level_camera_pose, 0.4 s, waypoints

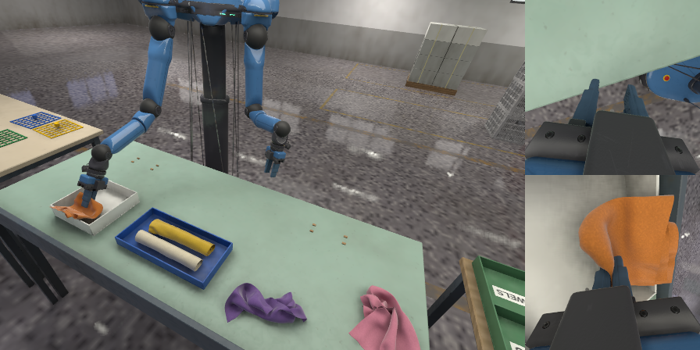R -677 776 797, -24 82 -52, -35 -57 -74, 7. L 94 713 1024, -15 97 -19, -58 6 81, 39. Base. Camera 824, 5 58 81, 100 -8 0
R331694449476582448465443426007 L524678506485597481442506581039 B500500500

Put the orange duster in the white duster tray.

R333696453476582448464443426005
